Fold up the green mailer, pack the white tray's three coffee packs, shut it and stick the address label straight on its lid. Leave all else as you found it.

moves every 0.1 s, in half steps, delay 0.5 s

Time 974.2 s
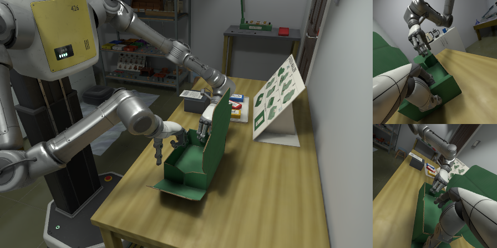C532 R484628418508599508571489569090t510498634i526606635m507601635r489544571e385609374 L514647459484597483539523589004t516463635i524442633m506443632r489454557e488590560

R504494554508516491500t501509500i500490500m500495500 Lt505460480
R505496552508516491500t500507500i500497500m500495499r500500499 Lt505460480
R506498551507514490500t500498500i500499500m500499500r500500501 Lt505460480
R508502549506512491500t500500501i500498500m500500501r500500501 Lt505460480
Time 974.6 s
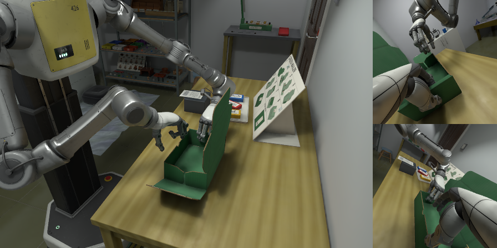C532 R484625431516598513579479558064t512510634i526593635m507588635r489544571e382617385 L514647459483597483539523589004t516463635i524442633m506443632r489454557e488590560

R512508545506510494500t500508499i500495499m500496499r500500499e495516548 Lt505460480
R515514542504508496500t502521496i499490498m500490497r500500497e503506523 Lt505460480
R518516539503506497500t500501500i500499500m501500500r500499500e510498504 Lt505460480
R519520535501504499500t499492501i500503501m500505501r500500501e514494494 Lt505460480
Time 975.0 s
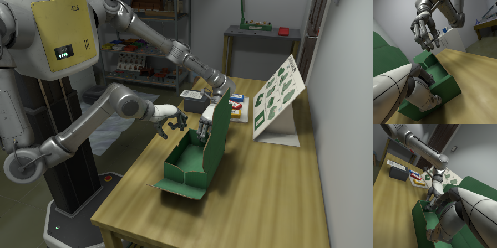C532 R485624442525596517584470546050t513518634i526586635m507582635r489544571e380623398 L514647459483597483539523589004t516463635i524442633m506443632r489454557e488590560

R520522531e517494488 Lt505460480
R520524528e518494490 Lt505460480
R520526528e517496500 Lt505460480
R520526528e517496503 Lt505460480
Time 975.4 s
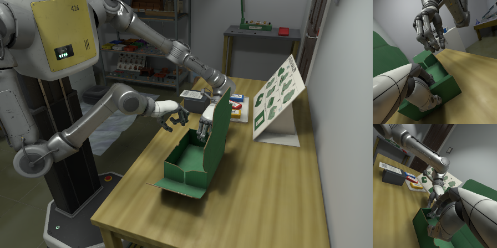C532 R488626452529594518585466540031t515530632i525578634m507577634r489543570e380625404 L514647459483597483539523589004t516463635i524442633m506443632r489454557e488590560

R522524527e521494495 Lt505460480
R514516517e514494494 Lt505460480
Re503498497 Lt505460480
Lt505460480
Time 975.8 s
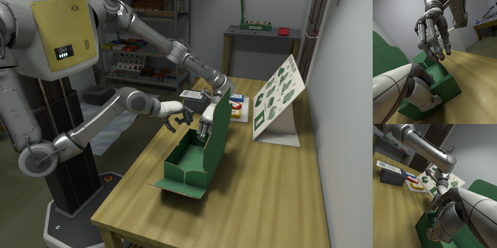C532 R492631459529594518586466539047t513519634i525582635m507583635r489544571e384624403 L514647459483597483539523589004t516463635i524442633m506443632r489454557e488590560

Lt505460480
Lt505460480
Lt505460480
Lt505460480
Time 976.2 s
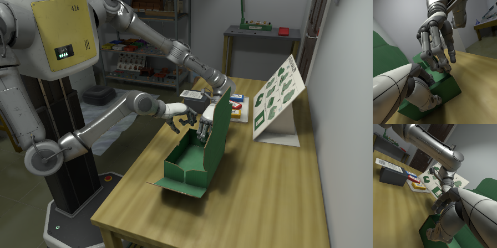C532 R495634463529594518586466539047t513519634i525582635m507583635r489544571e387623403 L514647459483597483539523589004t516463635i524442633m506443632r489454556e488590560

R503500497 Lt505460480
Lt505460480
Lt505460480
Lt505460480
Lt505460480
R501508499500498500500 Lt505460480
R504520496500494500500 Lt505460480
